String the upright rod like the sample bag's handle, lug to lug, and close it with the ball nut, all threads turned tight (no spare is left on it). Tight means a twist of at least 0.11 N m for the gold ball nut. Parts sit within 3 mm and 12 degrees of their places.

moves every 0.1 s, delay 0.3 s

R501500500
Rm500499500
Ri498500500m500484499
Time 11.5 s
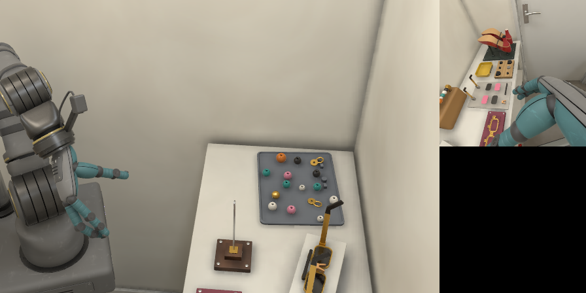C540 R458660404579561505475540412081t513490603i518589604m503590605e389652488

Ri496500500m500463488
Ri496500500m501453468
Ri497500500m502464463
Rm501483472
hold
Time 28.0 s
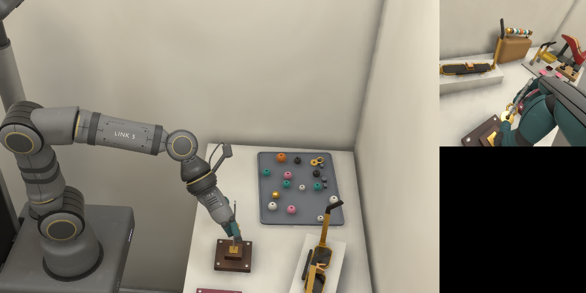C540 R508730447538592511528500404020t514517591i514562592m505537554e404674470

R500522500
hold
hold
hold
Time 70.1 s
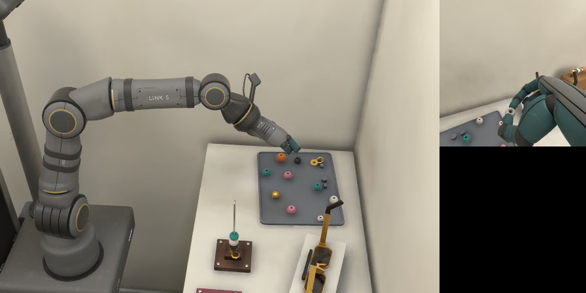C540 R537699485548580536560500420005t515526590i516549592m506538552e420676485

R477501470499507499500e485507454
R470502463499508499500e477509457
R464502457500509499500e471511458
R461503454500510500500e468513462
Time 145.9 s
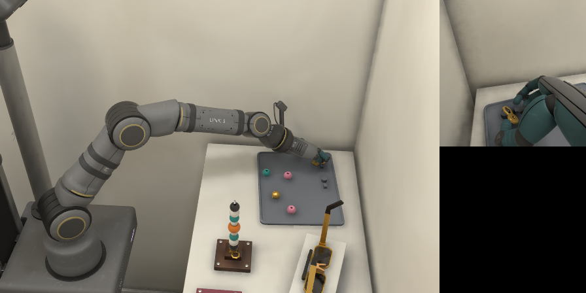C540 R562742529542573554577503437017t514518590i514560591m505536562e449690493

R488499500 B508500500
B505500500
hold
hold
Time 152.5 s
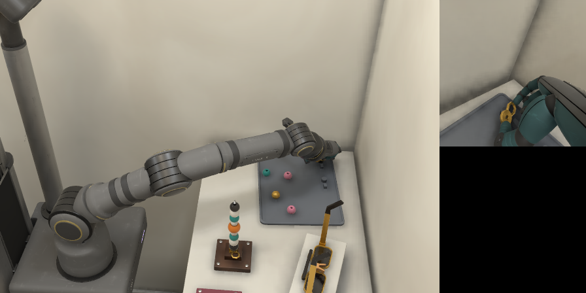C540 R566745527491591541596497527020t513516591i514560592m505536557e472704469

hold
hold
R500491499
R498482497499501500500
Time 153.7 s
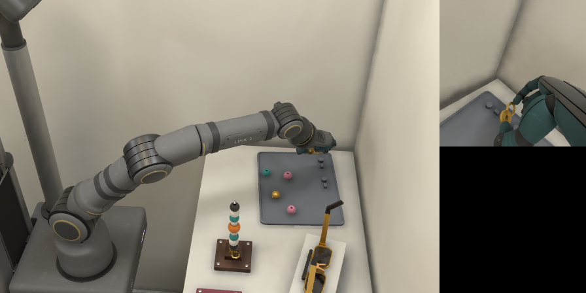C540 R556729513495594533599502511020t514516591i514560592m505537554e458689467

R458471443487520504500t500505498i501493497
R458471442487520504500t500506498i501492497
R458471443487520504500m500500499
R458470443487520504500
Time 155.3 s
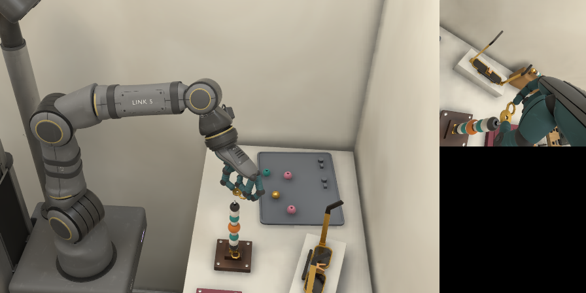C540 R509702448489599488577500437020t514516591i514560592m505538553e417674477

hold
hold
hold
hold
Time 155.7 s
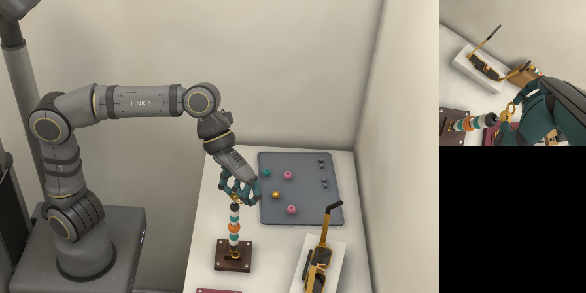C540 R509703448489599487577500436020t514516591i514560592m505538553e416674478

R501500500
R501501500
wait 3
R501504500
R501508500
R501512500
R500512500
R500509500
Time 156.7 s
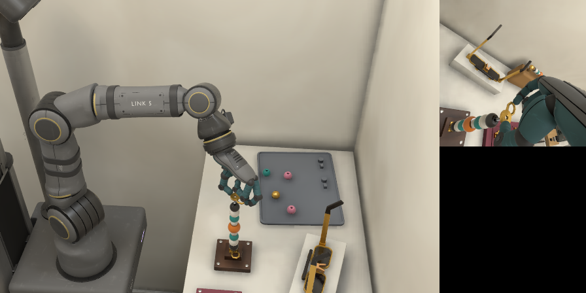C540 R509703448489599487577500436020t514516591i514560592m505538553e416674477

hold
hold
R501501499
hold
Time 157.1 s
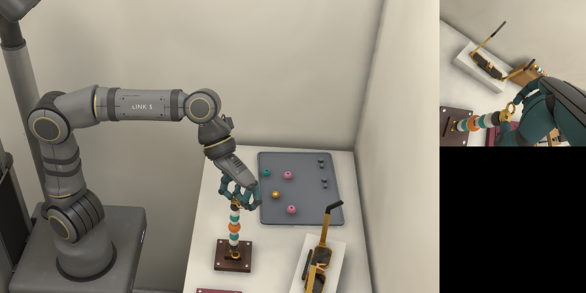C540 R509707448489599487577500436020t514516591i514560592m505538553e415674478

hold
Rt499504499i501494498
Rt500501499i501498499
Rt500499500i500501500
Rt500498500
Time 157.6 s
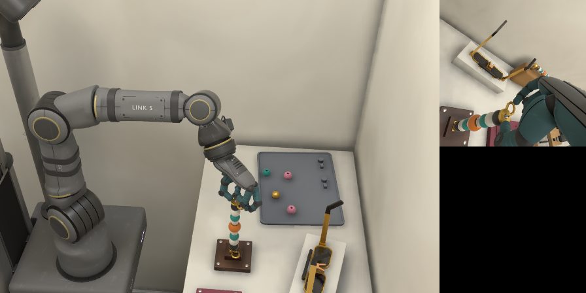C540 R509707448489599487577500436020t514516591i514560592m505538553e415674478

Rt500497500i499502500
Ri499504500m500499503
Rm500500505
Rm500500505
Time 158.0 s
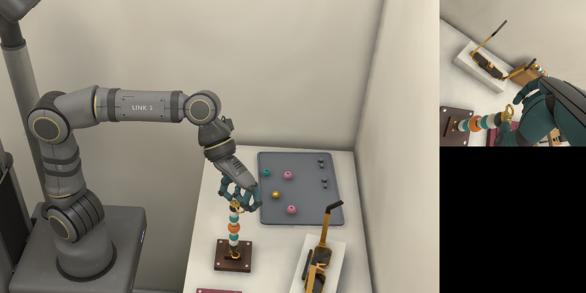C540 R509707448489599487577500436022t514515591i514561592m505538553e416674478

Rm500500505
Rt500501500m500500504
R499498499m500499504
R497492496
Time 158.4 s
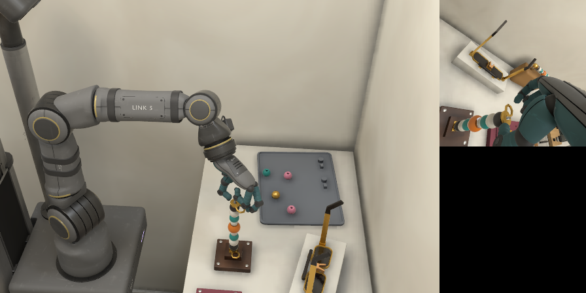C540 R509707448489599487577500436025t514513591i513564592m505537558e416674478

R496484494501499500500
R498476497501496500500
R502472504502492500500
R513479519503485500500
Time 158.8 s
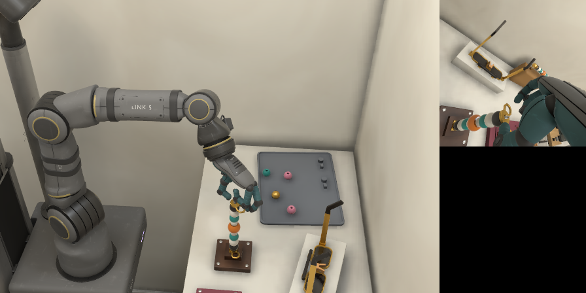C540 R509706447489599487577500436024t514514591i513565592m505536562e415674478

R523492533504480500500
R530510541504476499500
R531523543504475499500
R530535541505475499500
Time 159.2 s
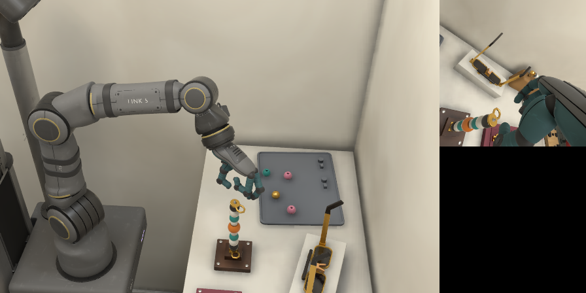C540 R510699450491599488583501444024t514514591i513565592m505536562e416674477

R528541539505475499500
R528545538505474499500
R527546538505474498500
R527547537505474498500
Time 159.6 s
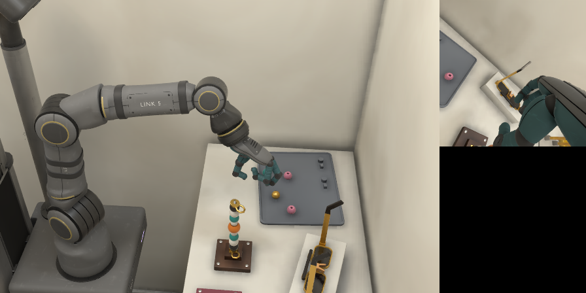C540 R519706463494599490595503468024t514514591i513565592m505536562e419674475

R526546537506475499500
R525544535505476499500
R524541532505478499500
R520534526504481499500
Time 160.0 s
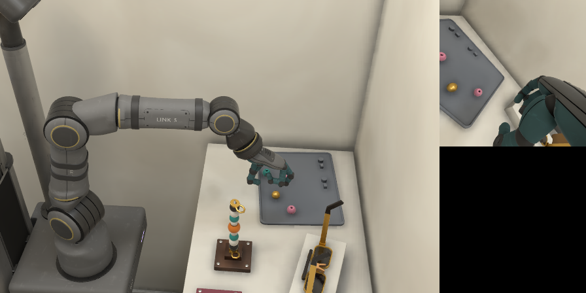C540 R528720475498600494600502496024t514514591i513565592m505536562e424674473

R515525520503486499500
R509515512502491499500
hold
hold
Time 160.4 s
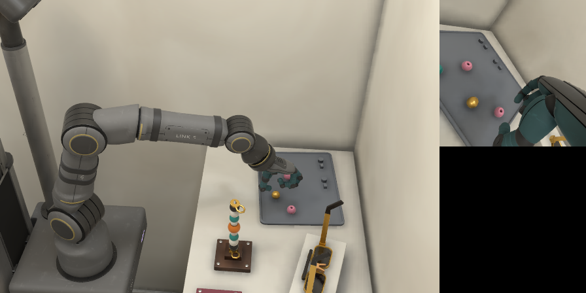C540 R536734486499600499598501521024t514514591i513565592m505536562e434676469

hold
hold
R499504503t500502500i500497500
R498509507t499501499i500498499
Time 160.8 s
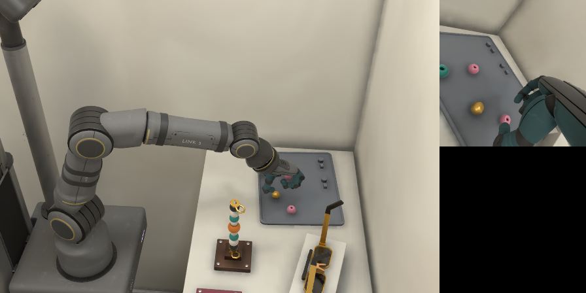C540 R537736488500600500597500525024t514514591i513565592m505536562e436677468

R496516514t500504499i501496499m500500499
R495521518t500501500i500499500m500500501
R496524518t500502500i500497500m499500500
R496525515t500499500i500500501m500500501
R497522510t500501500i500498500
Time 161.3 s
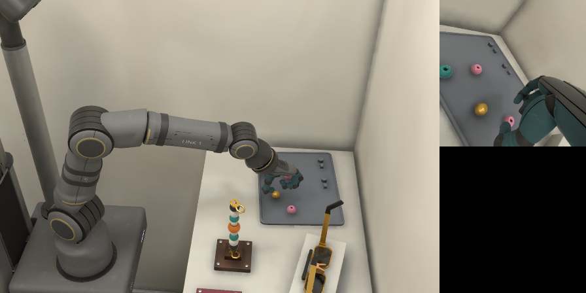C540 R536738490500600500597500525021t513516590i514562591m505536562e436677469

R498519506i500501500
hold
hold
R500502500
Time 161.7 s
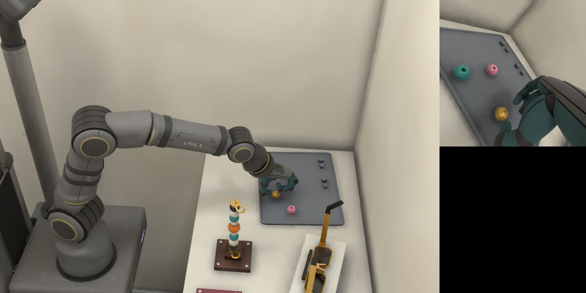C540 R535746495500600500597500525019t513517590i514560591m505536562e437677470

hold
hold
hold
Rt501503500i500498500
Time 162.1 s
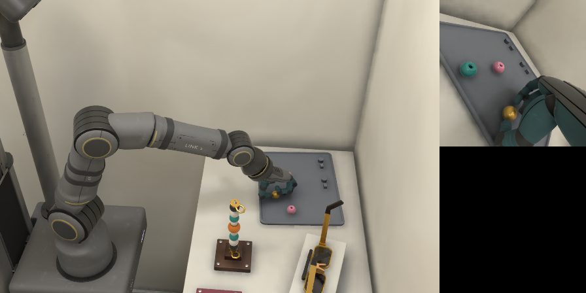C540 R535748496500600500597500525018t513518590i514561591m505536562e438677470

Rt501508500i501492500
Rt500505500i500497500
Rt500503499i500497499m500500499
Rt501500500i500497500m500501500
Rt501500500i500496500
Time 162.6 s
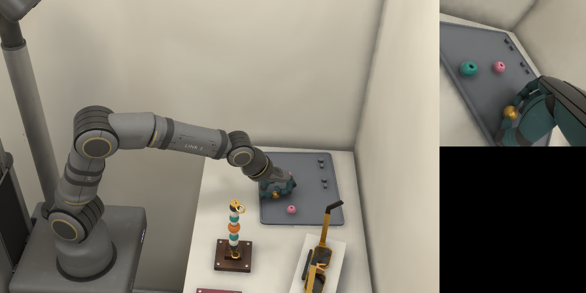C540 R535749496500600500597500525012t514522591i514557591m505536562e438677470

Rt500502500i500496501
Rt500503500i501496500
Rt500501499i501498499m500499500
Rt500505498i501495497m500499498
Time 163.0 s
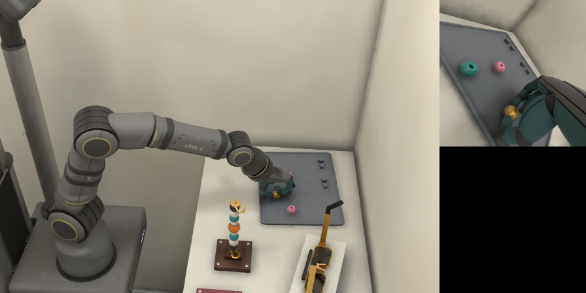C540 R535749496500600500597500525010t515523591i515554591m505537562e438677470

Rt501508496i501492495m500500497
Ri501493496m500500497
R500499499t501509496i501491496m500500497
R501493499m500500497
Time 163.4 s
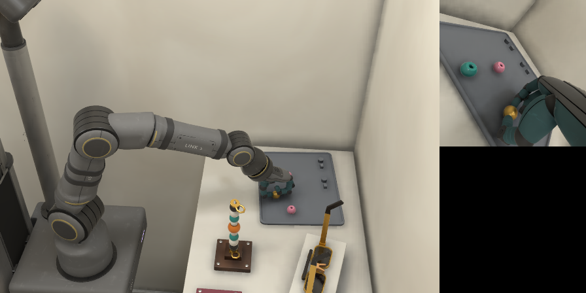C540 R535748496500600500597500525008t514524590i515553591m505536561e438677470

R501486499t500506498i501494498
R501479499t500504499i501496499m500500497
R500478499
R500483500m500500498
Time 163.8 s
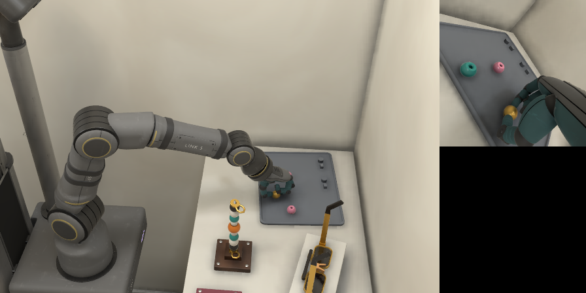C540 R535748496500600500597500525008t515524590i515553591m505537558e438677470

R500490500m500500498
hold
Ri500496498m500501498
Rt501506498i501495498
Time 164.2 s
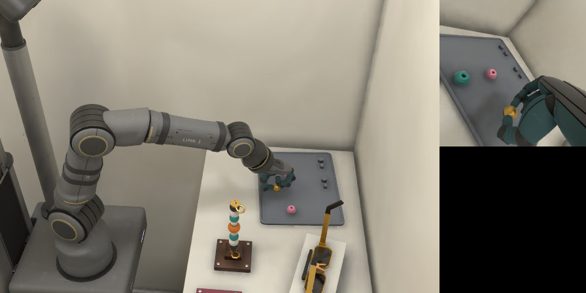C540 R535741496500600500597500525008t515524590i515553592m506537555e436676470

hold
R500499499i501494497
R500497499
R500492499e500492498
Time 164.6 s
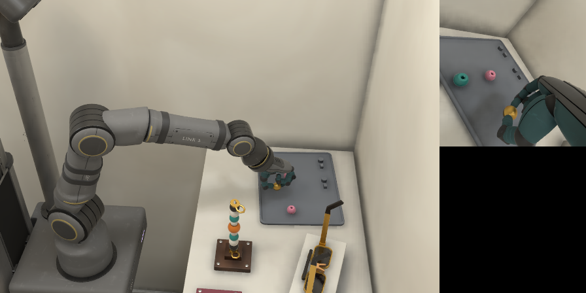C540 R535741496500600500597500525008t515525591i515553592m506538553e436676470

R500485499e500485498
R500477499t500507497i501493497e501477498
R500471500e500473499
R500465500e499471500
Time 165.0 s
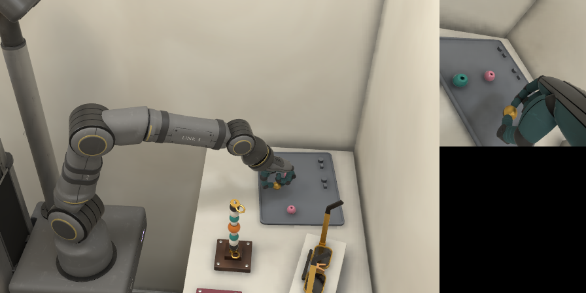C540 R535740495500600500597500525008t515525591i515553592m506538553e436676470

R501465500e499471501
R501468499e499471500
R501471499e500471500
R500472499e500471500
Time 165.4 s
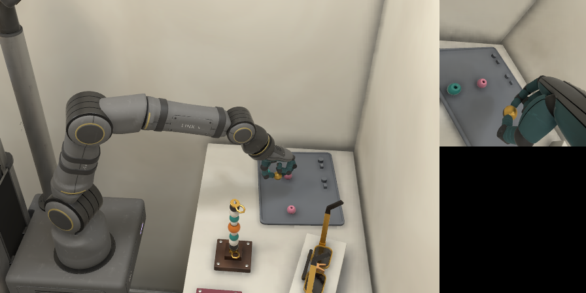C540 R535731496500600500597500525008t515525591i515553592m506538553e436668470

R500471500e500471500
R500470500e500471500
R500470500e500471500
R500471499e500471500
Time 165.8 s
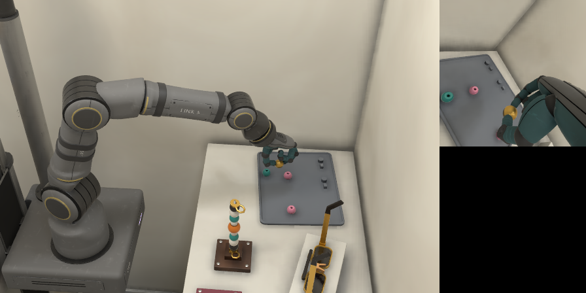C540 R535720495500600500597500525008t515525591i515553592m506538553e435657470

R500472499e500471500
R500471499e500471500
R500471499e500471500
R500470499e500471500
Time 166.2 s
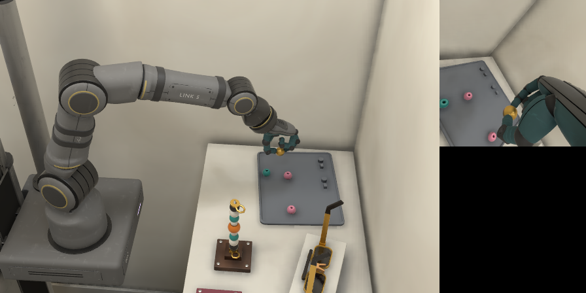C540 R535712496500600500597500525008t515525591i515553592m506538553e435650470

R501471499e500471500
R501471500e500471500
R501472500e500471500
R500474500e500471500
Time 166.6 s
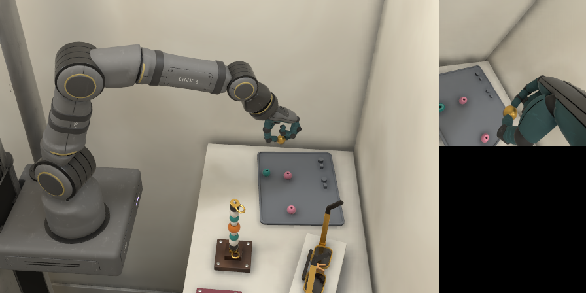C540 R535703496500600500597500525008t515525591i515553592m506538553e435641470

R500479499e501473499
R500486499e501481499
hold
hold
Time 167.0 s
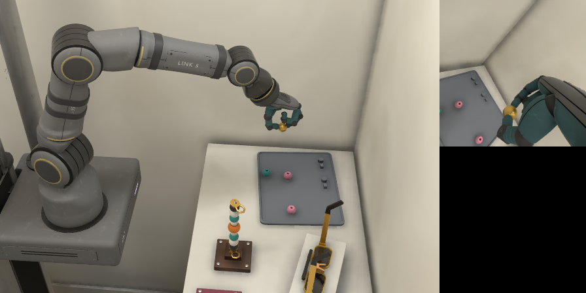C540 R535694496500600500597500525008t515525591i515553592m506538553e436632470

hold
hold
R497499494500498500500
R494501488500495500500
R488502479500490500500
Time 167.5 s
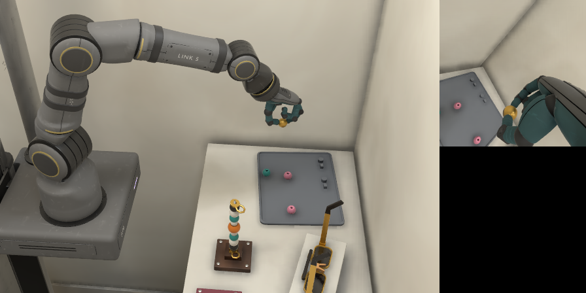C540 R535692496500600500597500525008t515525591i515553592m506538553e436627470

R483504470500485500500
R478505462500481500500
R475507456501478500500
R474507454501476500500
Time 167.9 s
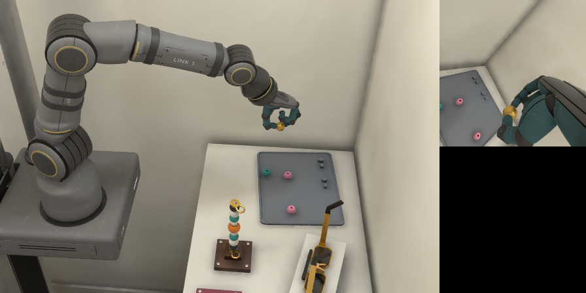C540 R532693491500600500594500533008t515525591i515553592m506538553e433626469

R473507453501475500500
R473507453500475500500t501508497i502492496
R473507453500475500500
R473507453500475500500t501509497i502491495
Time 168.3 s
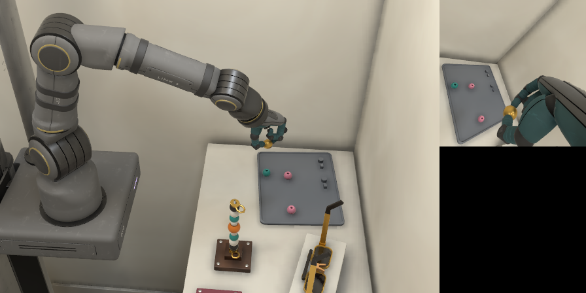C540 R524695477499600500584500555008t515525591i515553592m506538553e429626467

R473507453500476500500i501490495
R475509457500477500500t500510496
R478510462500480500500t501510496
R483511470500483500500t501509496i502492496
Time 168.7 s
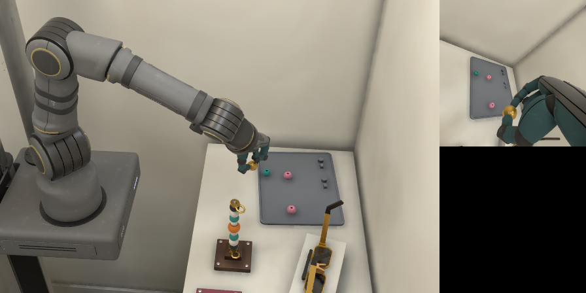C540 R515697462500600500566500575008t515525591i515553592m506538553e430626463

R487510477500486500500t500506497i501495497
R492507487500481501500t500505498i501496498
R496503493500472501500
R499501498500458501500
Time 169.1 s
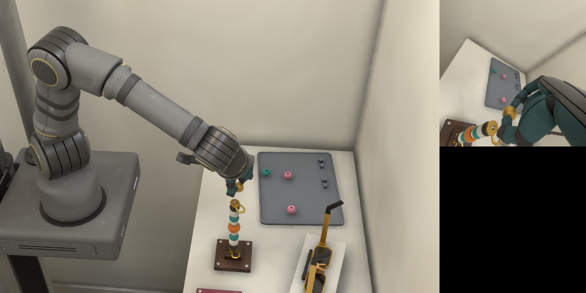C540 R509700452500600500551500586008t515524591i515552592m506538553e431627459

R500500500500447500500
R501500500500439500500
R501500500500439500500t500506497i500495497
R501500500500455500500t501507497i501494497
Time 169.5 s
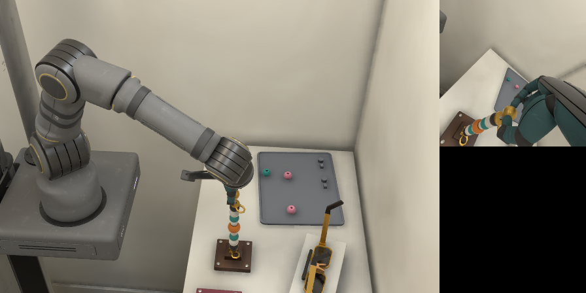C540 R508702450500600500513500599008t515524591i515552591m506538553e438632451

R500500500500474501500t501508497i501493497
Rt500507497i501494497
Rt500505497i501495498
Rt500505498i501496498
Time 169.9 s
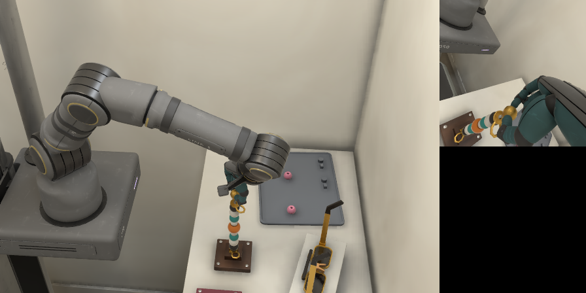C540 R508702450500600500462500593008t515524591i515552591m506538553e446637446

hold
hold
R500502500
R500506501500500499500
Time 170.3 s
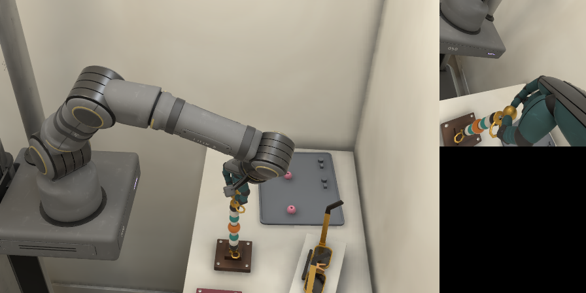C540 R508702450499600500457500590008t515524591i515552591m506538553e448639446

R500509501
R500510501500501499500
R500507500500506500500
R500504500500513500500
